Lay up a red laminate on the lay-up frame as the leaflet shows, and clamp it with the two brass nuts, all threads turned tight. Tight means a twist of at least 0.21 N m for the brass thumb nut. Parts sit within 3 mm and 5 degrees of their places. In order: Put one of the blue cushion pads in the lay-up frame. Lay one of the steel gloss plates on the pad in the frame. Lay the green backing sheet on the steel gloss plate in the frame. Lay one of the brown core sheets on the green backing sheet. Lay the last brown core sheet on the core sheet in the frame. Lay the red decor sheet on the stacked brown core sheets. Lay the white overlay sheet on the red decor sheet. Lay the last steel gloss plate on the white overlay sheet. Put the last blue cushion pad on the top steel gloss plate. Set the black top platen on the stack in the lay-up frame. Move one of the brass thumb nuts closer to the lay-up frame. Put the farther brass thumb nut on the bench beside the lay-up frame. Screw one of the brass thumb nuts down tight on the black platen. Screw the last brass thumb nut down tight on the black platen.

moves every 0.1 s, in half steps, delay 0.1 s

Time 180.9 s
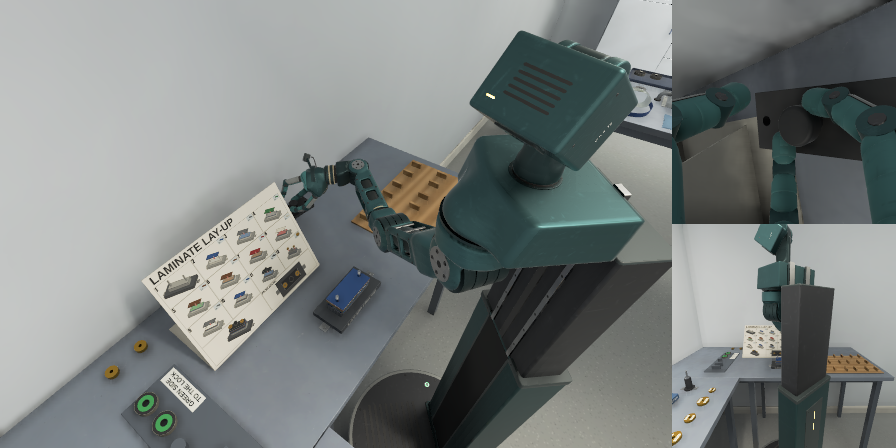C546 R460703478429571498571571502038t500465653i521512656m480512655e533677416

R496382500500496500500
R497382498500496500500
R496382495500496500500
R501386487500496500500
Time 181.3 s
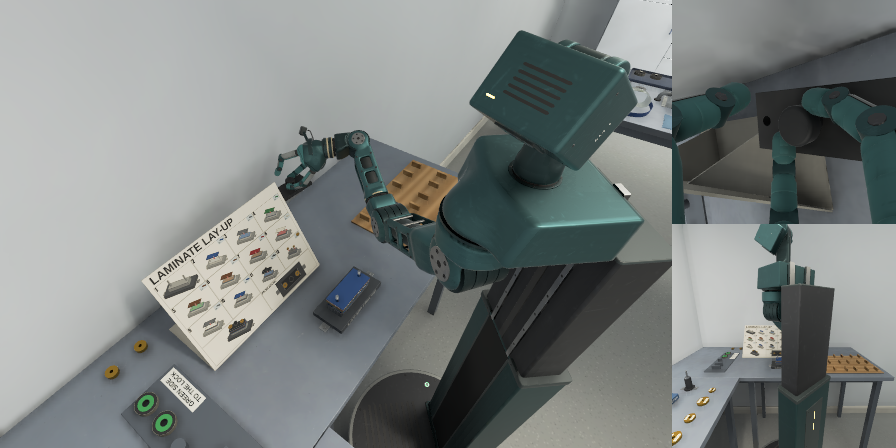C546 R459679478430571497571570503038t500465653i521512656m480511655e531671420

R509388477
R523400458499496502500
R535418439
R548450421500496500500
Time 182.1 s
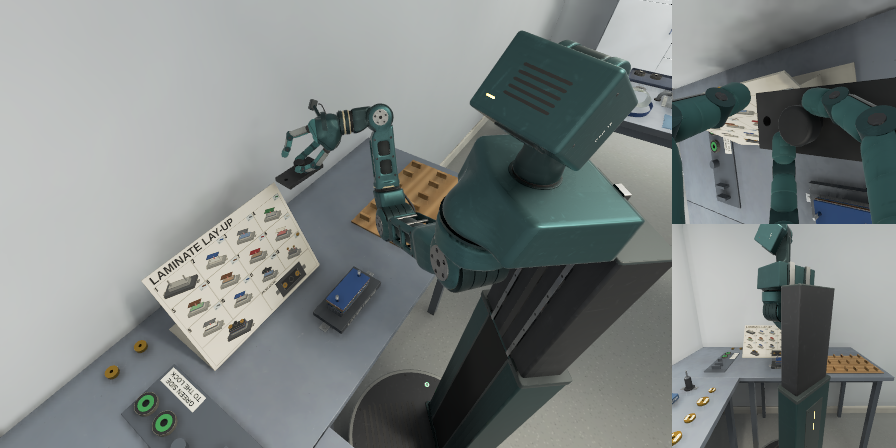C546 R472651455430571494571570507038t500465653i521512656m480511655e535674420

R556560419497496501500
R554570423498494499500
R552572426500494500500
R550578430500494500500
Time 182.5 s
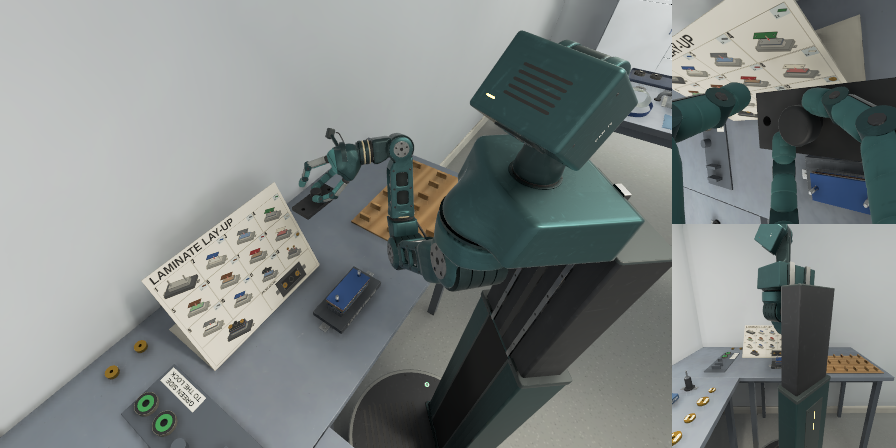C546 R483663438430571492570571509038t500465653i521512656m480511655e543688407

R548580433
R546584436498496499500
R543588440498496499500
R537590450498496499500
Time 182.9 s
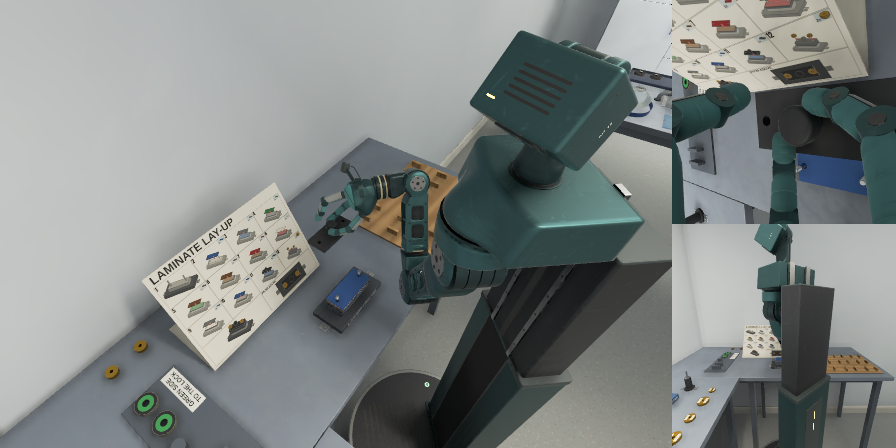C546 R493680424430571490570571511038t500465653i521512656m480511655e550701388

R528588461498496499500
R517572475
R509552489
R504528498
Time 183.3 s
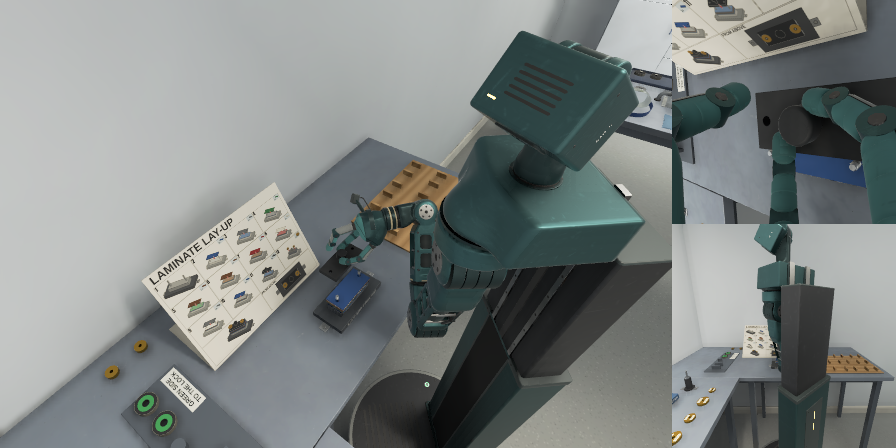C546 R499697416430570488569571512038t500465653i521512656m480511655e553707370

hold
hold
hold
hold
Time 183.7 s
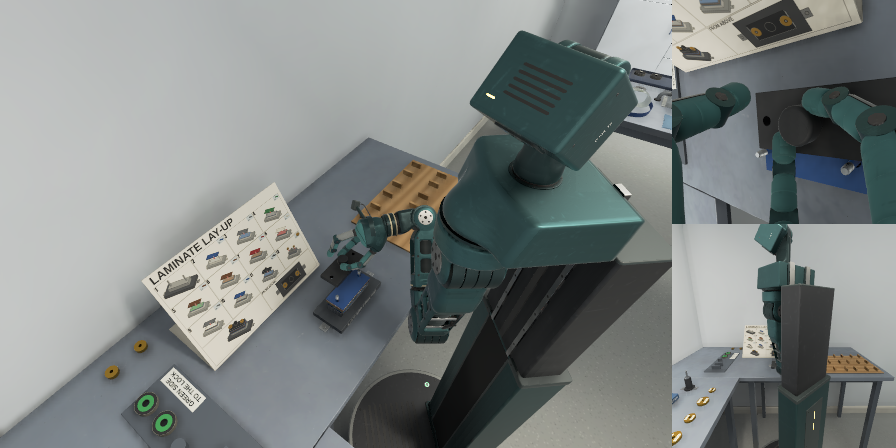C546 R500701415430571488570571512038t500465653i521512656m480511655e553707368

hold
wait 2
R506494483503500499500
R511490467
R516488451501500498500
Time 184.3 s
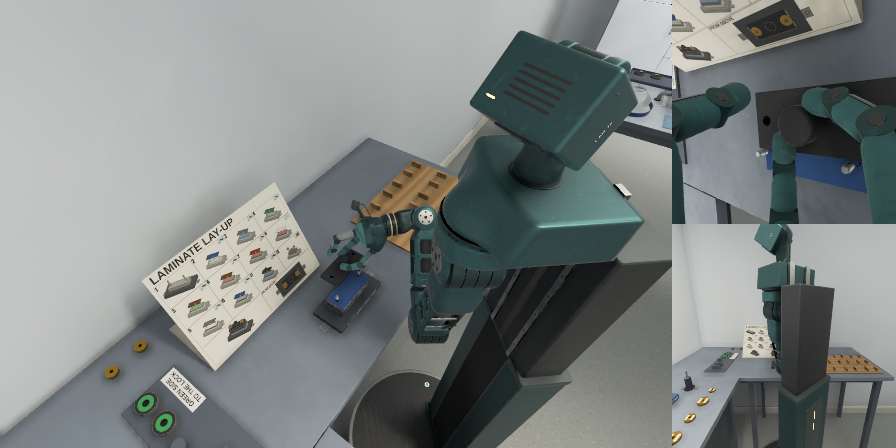C546 R500701414431571488570570512038t500465653i521512656m480511655e553707367

R516486447501502498500
R514492454
R511500467501500498500
R506502483
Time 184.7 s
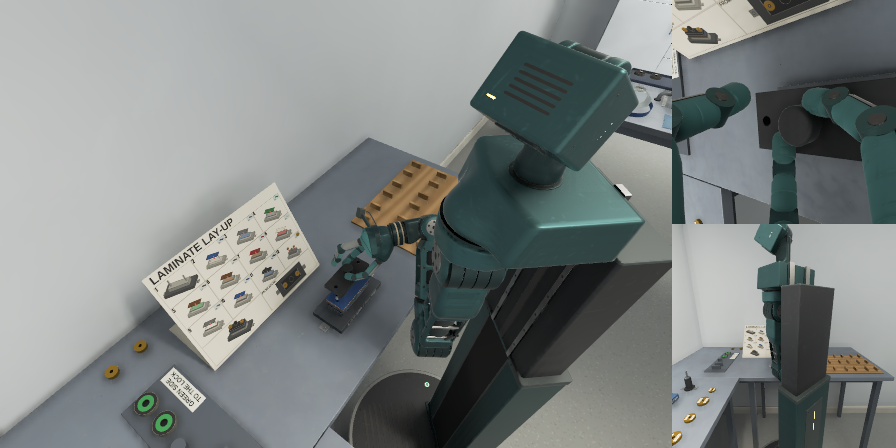C546 R503699404431572490571570512038t500465653i521512656m480511655e553708359

hold
hold
hold
hold
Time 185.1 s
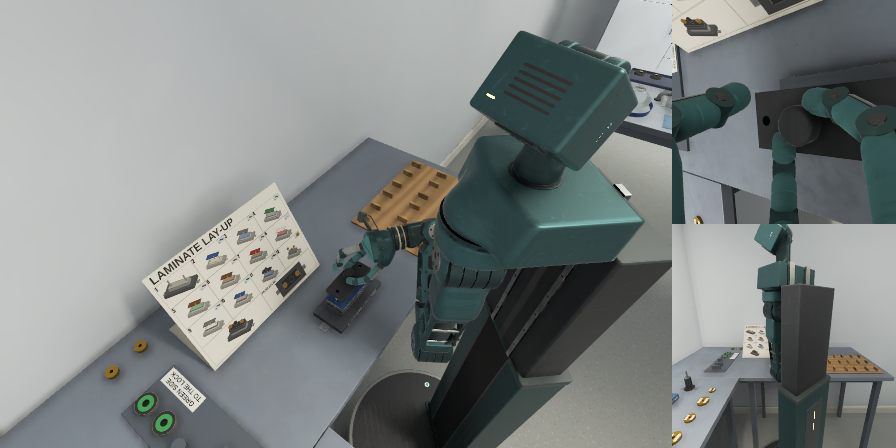C546 R504699402432572490571569513038t500465653i521512656m480511655e553709357

R500502500
R500506500
R500510500
R500510500
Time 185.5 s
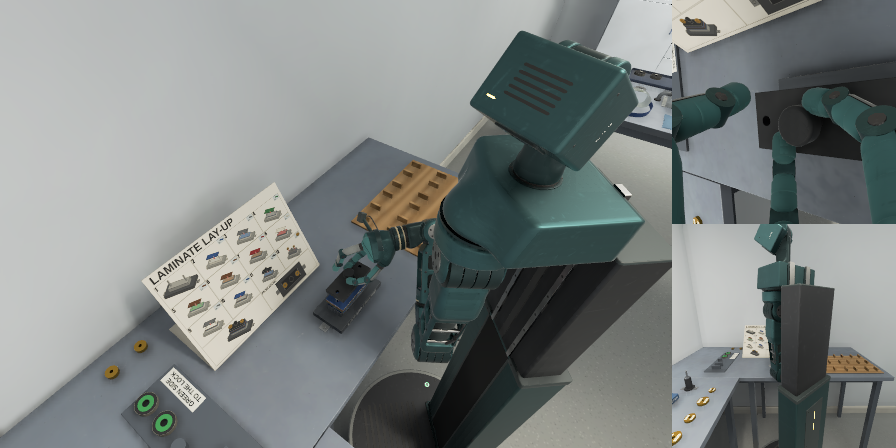C546 R504700402432572490571569513038t500465653i521512656m480511655e553709357

R500512500
R501512498
R501510498
R500510500
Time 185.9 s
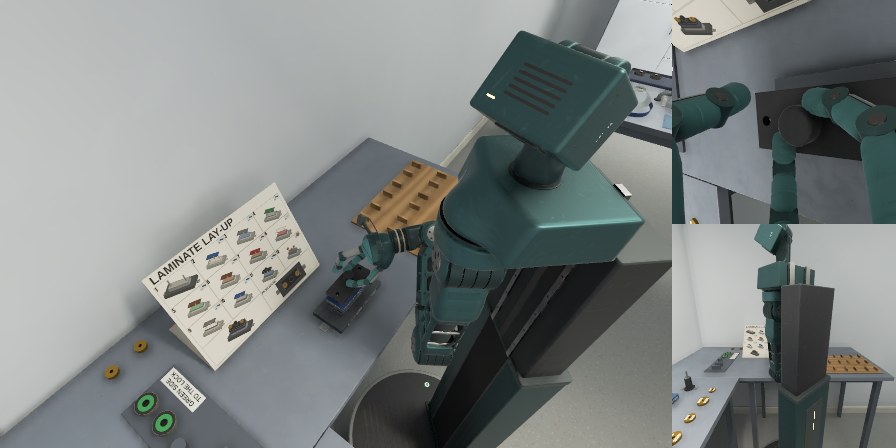C546 R504702402432572490571569513038t500465653i521512656m480511655e553709355

R500510500
R500512500
R502510501
R500510500
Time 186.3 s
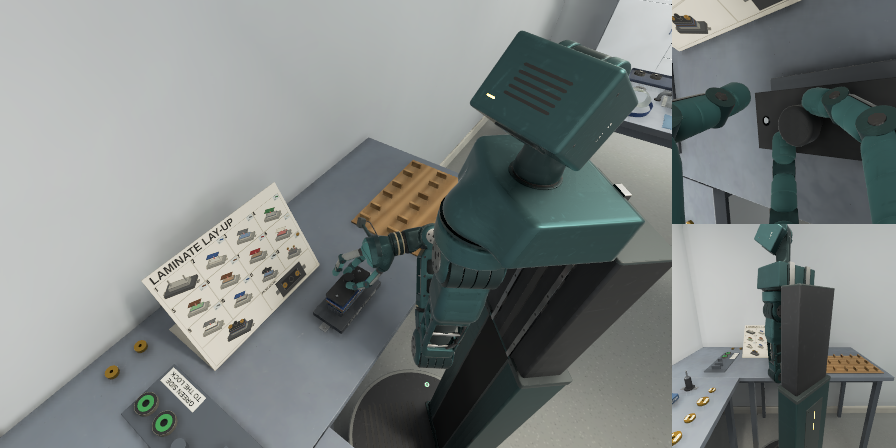C546 R504705402432572490571569513038t500465653i521512656m480511655e553709353

R500510500
R501512498
hold
R500502500
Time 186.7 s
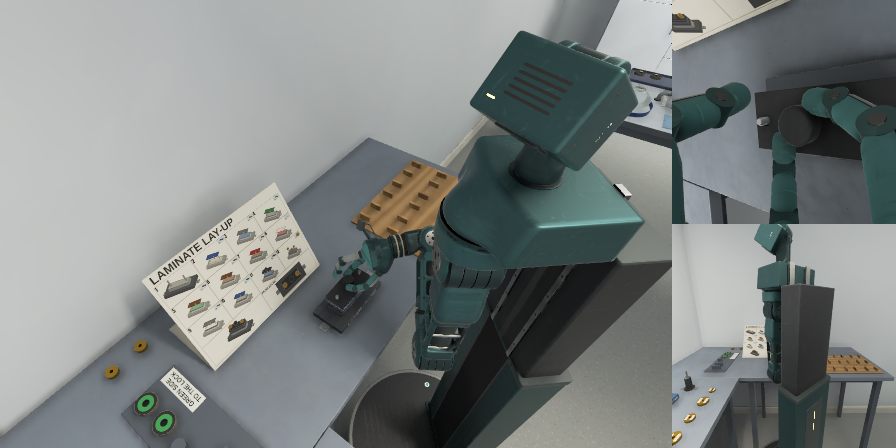C546 R504707402432572490571569513038t500465653i521512656m480511655e553709352

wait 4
R500500500i492495497m508495497
Ri498499499m502499499
Rt500499500i501500500m499500500
Rt500498500i501501500m499501500
Rt500497500i502501500m498501500
R500498500t500497500
R498482499t500494500i506503499m494504499
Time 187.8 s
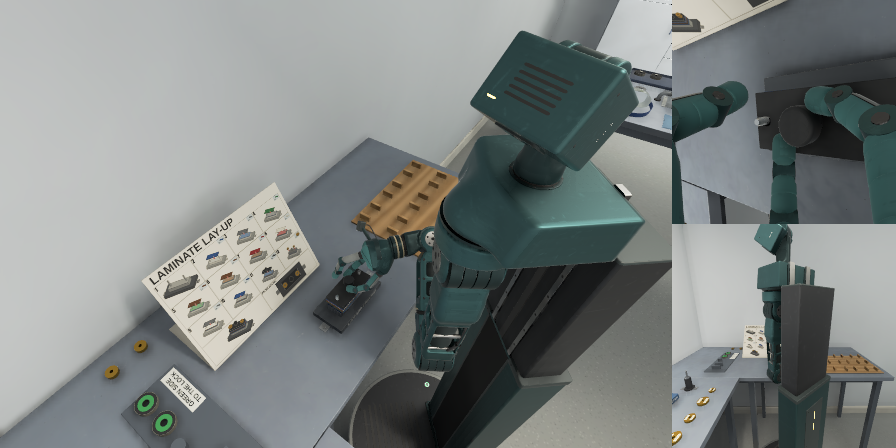C546 R504708402432572490571569513043t500462653i523513656m478513655e553709352

R493460496503500499500t500494500i509505498m490506498
R465446488511496497500t500497500i508505498m491505498
R434444481522492495500t500501500i505503498m495503498
R408454475530490493500t500503500i501501499
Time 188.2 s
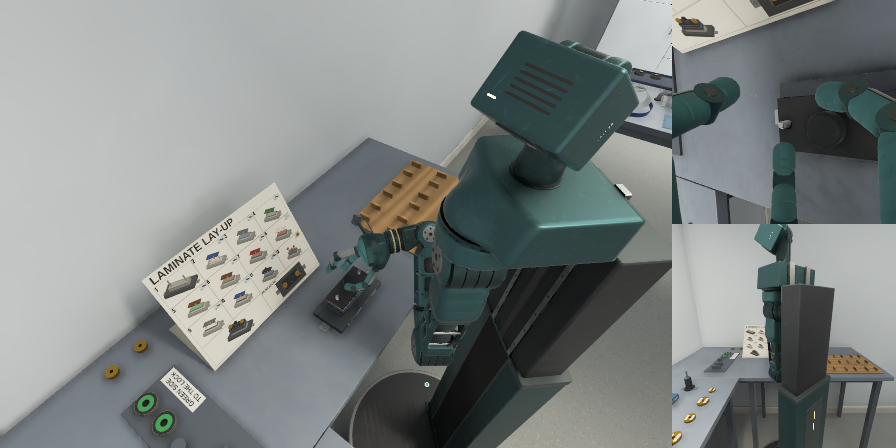C546 R499699401433574492572567518059t500457653i531518654m469518653e553709355

R394466471533488492500t500504500i500500499m500500499
R390476469533486492500t500505500
R389480468533486492500t500505500
R389482468535488493500
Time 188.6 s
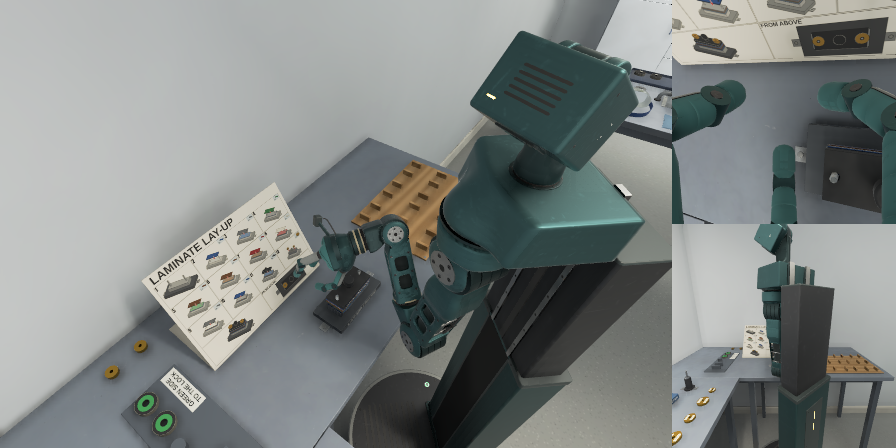C546 R478693395439579504574555539056t500462653i531518653m469518652e548708362

R391482464535488493500
R391482460535486493500
R391484455533486492500
R393482454533488492500
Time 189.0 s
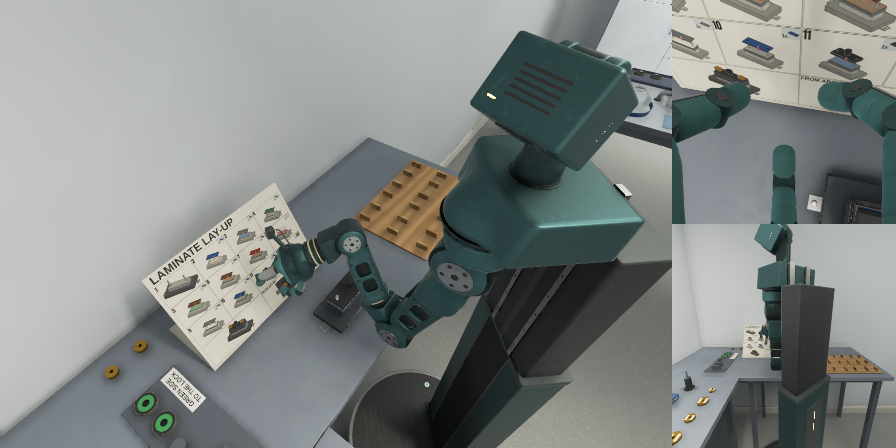C546 R455689388442579518572539557054t500464653i531518653m469518652e534705367

R395482450535488493500
R397480447536486491500
R399480443536486491500
R402480438534486490500
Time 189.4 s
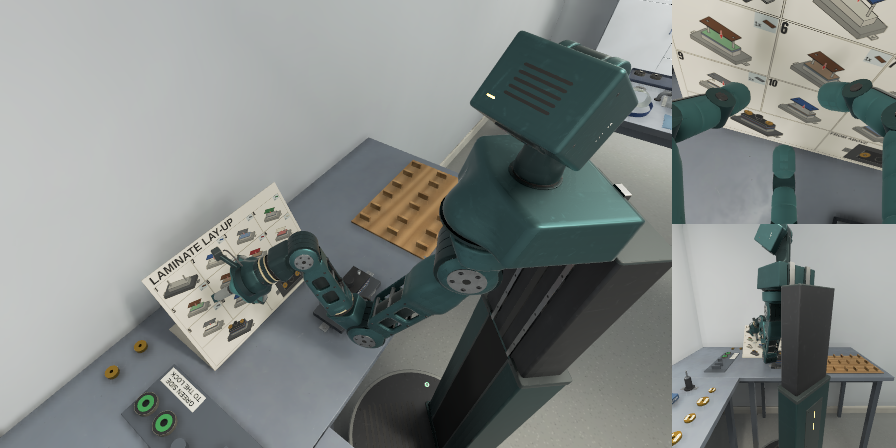C546 R433685378445577532568519570054t500465653i531518653m469518652e516699363

R406480436534486490500
R410478432534486490500
R415476428535486493500
R423476418535486493500
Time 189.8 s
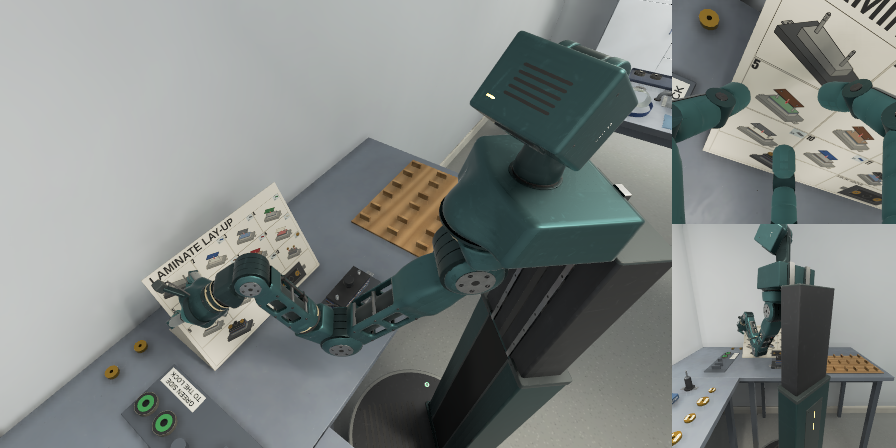C546 R414680364446571545562496579054t500465653i531518653m469518652e500690354

R428474414536486491500
R424474426534486490500
R416476446533488492500
R406482490530488493500
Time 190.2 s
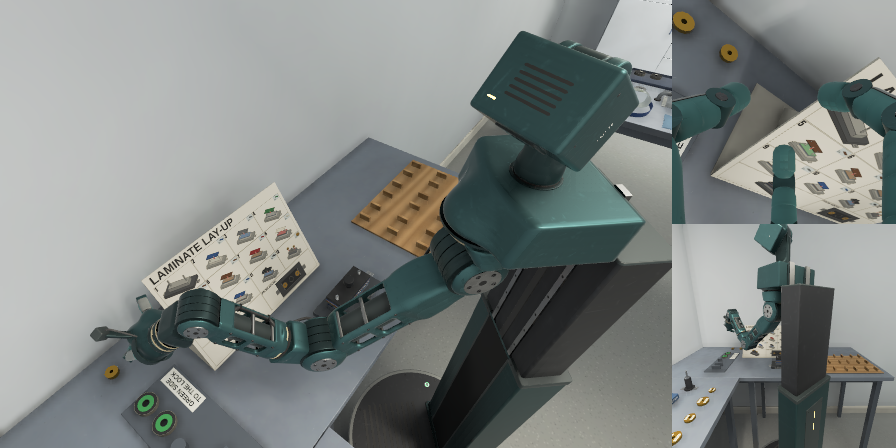C546 R398674349446562557553473580054t500465653i531518653m469518652e489679341

R402490530527488493500
R405496560516492496500
R414498565
R435498557500498500500
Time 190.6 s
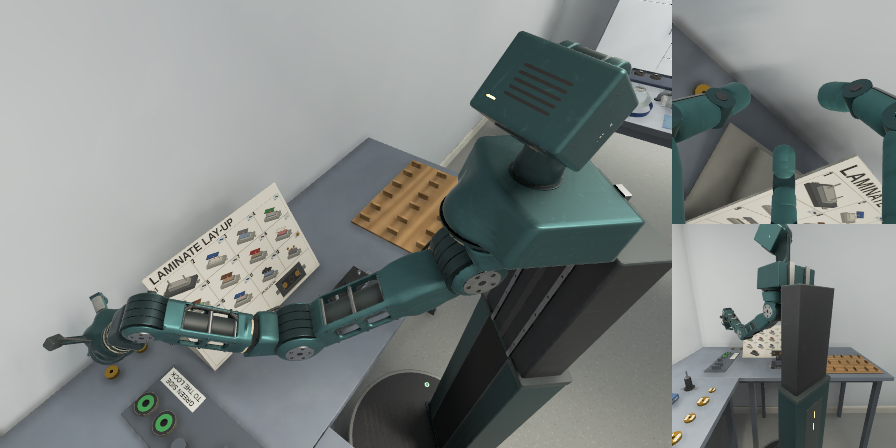C546 R379672354445554563547458577054t500465653i531518653m469518652e479664340

R457500540
R479502523
hold
R501502503
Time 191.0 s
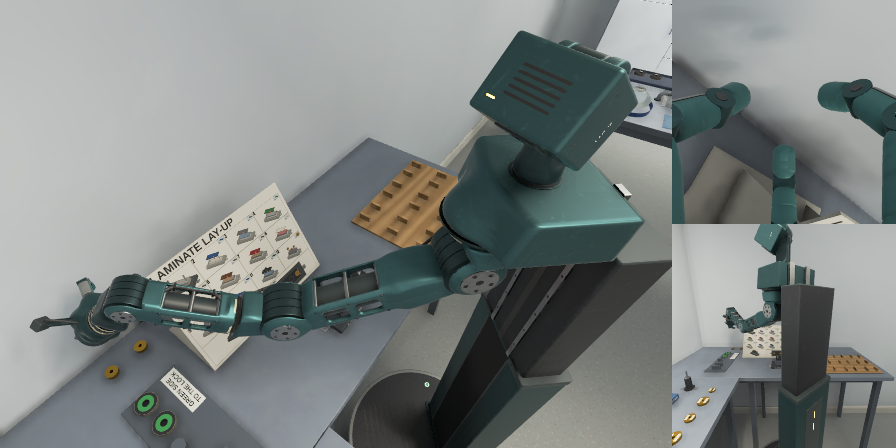C546 R371672361445555563547458578054t500465653i531518653m469518652e473653344

hold
hold
hold
R499502502
hold
